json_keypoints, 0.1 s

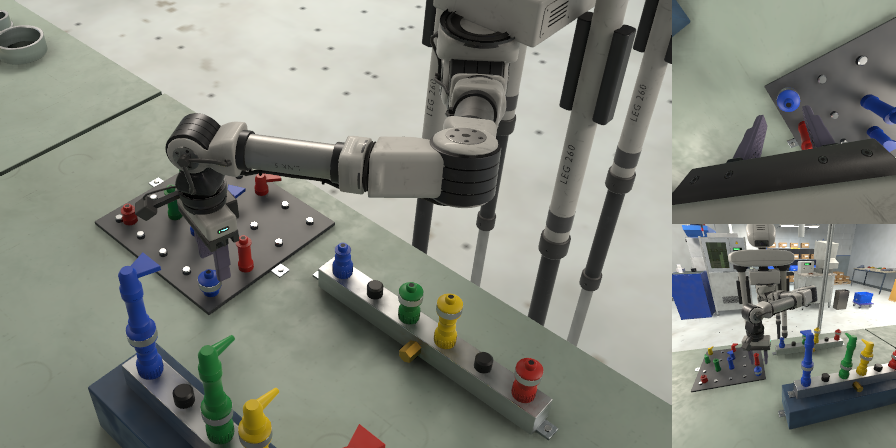R 742 -105 72, 0 2 -100, -24 -97 -2, 51. Base. Camera 1261 645 966, -54 -51 -67, -69 73 0
{"arm": {"points": [742.3, -107.1, 192.2, 750.3, -70.4, 72.9, 733.5, -139.1, 71.6]}, "base": [0.0, 0.0, 0.000]}

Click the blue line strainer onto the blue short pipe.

{"arm": {"points": [746.4, -117.0, 185.1, 755.5, -81.2, 65.6, 738.2, -149.7, 64.7]}, "base": [0.0, -0.1, 0.000]}
